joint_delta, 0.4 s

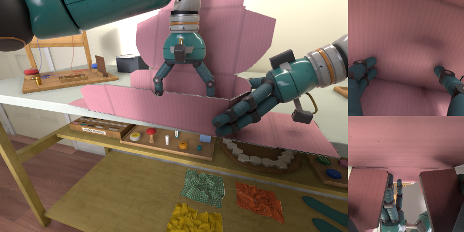R joints 72 52 -51 102 -80 41 46, 508 23 812, 8 86 -51, -100 7 -5, 126, tips 0 -102 126, 12 88 138, -12 100 130. L joints 85 42 -45 92 -114 104 154, 553 115 799, 5 0 -100, -9 100 -1, 101, tips 0 59 146, 12 -59 147, -12 -60 146. Torso joints 380. Base. Head 17 25. Camera 182 26 935, 86 26 -43, 29 -96 0

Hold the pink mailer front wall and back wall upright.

R506493499493503502513500t500504504i500496502m500495504 L490499493499491490500485t500491501i500515502m500499500 B500500500 E499500
